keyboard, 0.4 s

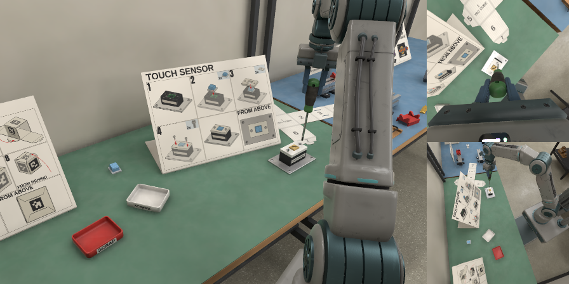R 289 396 900, -2 100 -1, 98 1 -20, 31. Base. Camera 636, 1 54 84, 100 -2 0

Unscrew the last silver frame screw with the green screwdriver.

> d1 r2 e46 x5
